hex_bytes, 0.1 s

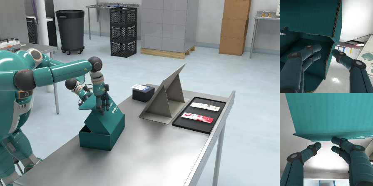R -168 608 1286, 14 99 3, 21 -6 98, 24, tips 0 -21 146, 12 20 147, -12 20 146. L -214 676 1476, 76 38 -53, 51 15 85, 25, tips 0 22 146, 12 -20 147, -12 -21 146. Base. Camera 797, 0 37 93, 100 -1 0

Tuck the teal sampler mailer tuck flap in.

800800800800800800CEC8008008008008008008008008007E87CB7528308577F6CD0800800800800800800800800800800800800
